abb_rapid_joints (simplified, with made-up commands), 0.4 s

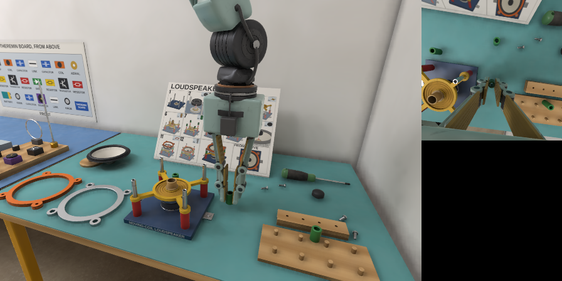R joints 41 37 110 0 33 -41, 577 -471 52, 0 0 -100, 0 -100 0, 18. Torso joints 19. Camera 96 -565 375, 89 27 -36, 30 -95 2
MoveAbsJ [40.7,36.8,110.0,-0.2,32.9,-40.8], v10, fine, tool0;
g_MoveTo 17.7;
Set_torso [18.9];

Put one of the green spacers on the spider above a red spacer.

MoveAbsJ [37.8,29.6,109.0,-0.1,41.4,-37.9], v300, fine, tool0;
g_MoveTo 11.8;
